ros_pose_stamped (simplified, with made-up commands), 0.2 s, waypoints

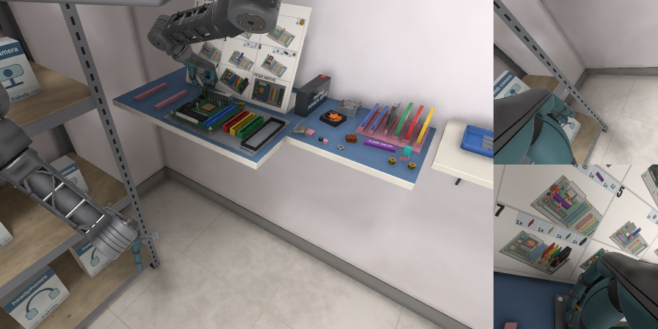R 531 17 913, 0 1 -100, 60 -80 -1, 3, tips 15 39 123, 23 52 123, 7 62 126, -10 41 61. L 76 113 632, -1 0 -100, -88 -48 1, 96, tips 15 12 123, 21 -106 124, 4 -106 125, -13 -107 122. Camera -372 -267 1364, 76 11 -64, 15 -99 0
right_pose: {position: {x: 0.5314, y: 0.0175, z: 0.9129}, orientation: {x: -0.949, y: -0.315, z: 0.000, w: 0.005}}
right_gripper: {position: 0.0031}
right_thumb: {thumb_x: 0.0154, thumb_y: 0.0390, thumb_z: 0.1226}
right_index: {index_x: 0.0227, index_y: 0.0519, index_z: 0.1231}
right_middle: {middle_x: 0.0066, middle_y: 0.0621, middle_z: 0.1261}
right_ring: {ring_x: -0.0099, ring_y: 0.0405, ring_z: 0.0607}
left_pose: {position: {x: 0.0757, y: 0.1130, z: 0.6321}, orientation: {x: 0.860, y: -0.510, z: -0.004, w: 0.001}}
left_gripper: {position: 0.0960}
left_thumb: {thumb_x: 0.0150, thumb_y: 0.0120, thumb_z: 0.1231}
left_index: {index_x: 0.0211, index_y: -0.1057, index_z: 0.1242}
left_middle: {middle_x: 0.0040, middle_y: -0.1062, middle_z: 0.1253}
left_ring: {ring_x: -0.0126, ring_y: -0.1069, ring_z: 0.1215}

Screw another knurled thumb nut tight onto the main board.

right_pose: {position: {x: 0.5286, y: 0.0138, z: 0.9118}, orientation: {x: -0.969, y: -0.246, z: 0.002, w: 0.000}}
right_gripper: {position: 0.0000}
right_thumb: {thumb_x: 0.0183, thumb_y: 0.0604, thumb_z: 0.1131}
right_index: {index_x: 0.0216, index_y: 0.0479, index_z: 0.1216}
right_middle: {middle_x: 0.0048, middle_y: 0.0430, middle_z: 0.1165}
right_ring: {ring_x: -0.0099, ring_y: 0.0410, ring_z: 0.0580}
left_pose: {position: {x: 0.0749, y: 0.1114, z: 0.6319}, orientation: {x: 0.860, y: -0.510, z: -0.004, w: 0.001}}
